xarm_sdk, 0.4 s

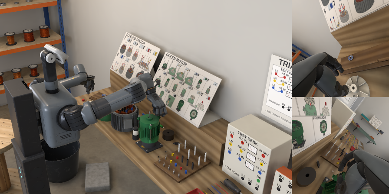R 615 -106 183, -1 0 -100, 8 -100 0, 5, tips 17 31 108, 25 61 109, 6 44 75, -13 40 66. L 453 507 118, 0 -1 -100, -70 -72 1, 36, tips 17 -20 123, 26 -73 125, 6 -73 125, -13 -40 67. Base. Camera -403 -1595 1292, 46 74 -48, 85 -53 0
right.set_servo_cartesian([614.6, -106.0, 183.4, 179.9, 0.7, 4.5])
right.set_gripper_position(41)
right.move_thumb(17.5, 31.2, 107.6)
right.move_index(25.2, 61.1, 109.3)
right.move_middle(5.6, 43.6, 74.8)
right.move_ring(-13.1, 40.0, 66.5)
left.set_servo_cartesian([453.1, 506.6, 117.9, 179.6, 0.0, -44.3])
left.set_gripper_position(323)
left.move_thumb(16.9, -20.3, 123.5)
left.move_index(25.9, -73.0, 124.6)
left.move_middle(5.6, -73.5, 124.6)
left.move_ring(-13.1, -40.4, 66.7)
base.move(0.0, 0.0, 0.0)

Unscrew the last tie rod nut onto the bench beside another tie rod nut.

right.set_servo_cartesian([612.8, -106.5, 183.3, 180.0, 0.9, 4.6])
right.set_gripper_position(6)
right.move_thumb(17.5, 35.3, 107.6)
right.move_index(25.2, 56.1, 109.3)
right.move_middle(5.6, 43.6, 74.4)
right.move_ring(-13.3, 39.8, 66.3)
left.set_servo_cartesian([452.5, 505.7, 118.9, 179.7, 0.1, -44.3])
left.set_gripper_position(322)
left.move_thumb(17.2, -19.9, 123.5)
left.move_index(26.0, -72.2, 124.5)
left.move_middle(5.6, -73.4, 124.5)
left.move_ring(-13.2, -40.5, 66.2)
